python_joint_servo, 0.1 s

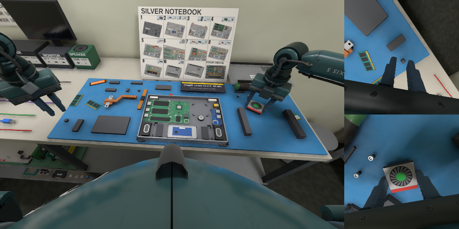R joints 88 60 -98 94 -93 81 72, 479 -337 29, 1 -2 -100, -59 -81 1, 55. L joints 105 77 -105 112 -87 89 -111, 397 372 100, 0 0 -100, -57 82 0, 21. Torso joints 370. Base. Head 0 52. Camera 105 0 442, 62 0 -78, 0 -100 0
right.servo_j([1.538, 1.041, -1.709, 1.648, -1.618, 1.412, 1.248])
right.gripper.move(0.055)
left.servo_j([1.832, 1.337, -1.824, 1.947, -1.512, 1.548, -1.933])
left.gripper.move(0.021)
torso.move(0.370)
base.move(0.000, 0.000, 0.000)
head.move(-0.002, 0.899)

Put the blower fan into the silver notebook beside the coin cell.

right.servo_j([1.603, 1.040, -1.719, 1.663, -1.583, 1.455, 1.259])
right.gripper.move(0.043)
left.servo_j([1.822, 1.339, -1.812, 1.947, -1.513, 1.552, -1.933])
